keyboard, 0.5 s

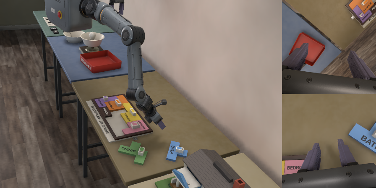R 195 994 1381, 50 81 31, 51 1 -86, 42. L -112 588 2038, 2 100 -9, -56 -6 -83, 94. Base. Camera 1091, 4 51 86, 100 -9 0

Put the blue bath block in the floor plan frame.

R> d56 f4 s81 i1 e33 l5
